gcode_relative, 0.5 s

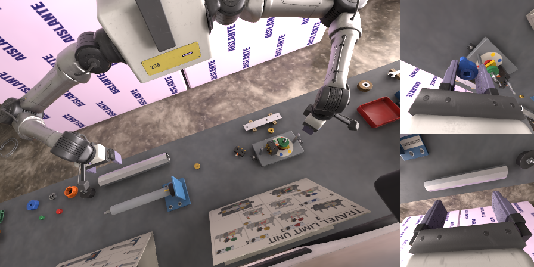R 315 -371 223, 0 0 -100, 0 -100 0, 94. L 415 419 136, 0 1 -100, 47 -88 -1, 39. Base. Camera 659 24 851, -46 -3 -89, 28 94 -18

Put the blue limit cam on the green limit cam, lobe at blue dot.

T2 G91 G1 X1.1 Y-45.8 Z0.1 A0.1 B-0.1 C-39.5 S1.4
